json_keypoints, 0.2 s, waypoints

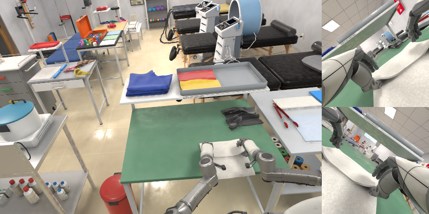R 719 -34 36, 55 7 -83, 83 10 55, 36, tips 14 25 134, 25 76 135, 6 77 136, -11 77 132. L 729 163 37, 55 -12 -83, -81 19 -56, 36, tips 14 -24 134, 25 -77 135, 6 -77 135, -11 -77 131. Base. Camera -148 423 1028, 82 0 -57, -7 -99 -10
{"right": {"points": [652.5, -42.8, 135.7, 695.4, -37.3, 20.3, 741.6, -31.6, 51.4], "thumb": [14.3, 24.5, 134.1], "index": [24.9, 76.4, 135.2], "middle": [6.3, 76.9, 135.6], "ring": [-11.2, 77.2, 131.5]}, "left": {"points": [663.5, 177.9, 136.8, 706.5, 168.4, 21.7, 751.7, 158.0, 53.1], "thumb": [14.3, -24.4, 133.9], "index": [25.1, -76.5, 135.5], "middle": [6.4, -76.7, 135.0], "ring": [-11.3, -77.2, 131.2]}, "base": [0.0, 0.0, 0.000]}

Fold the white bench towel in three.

{"right": {"points": [650.7, -43.2, 136.6, 693.7, -37.7, 21.3, 739.8, -32.0, 52.3], "thumb": [14.0, 24.2, 134.3], "index": [25.1, 77.1, 135.3], "middle": [6.7, 77.3, 135.5], "ring": [-11.1, 76.3, 131.4]}, "left": {"points": [661.8, 177.5, 137.6, 704.6, 168.0, 22.4, 750.1, 157.5, 54.0], "thumb": [14.1, -24.5, 133.9], "index": [25.1, -76.3, 135.5], "middle": [6.2, -76.4, 134.7], "ring": [-11.2, -77.7, 131.8]}, "base": [-0.1, -0.1, 0.000]}
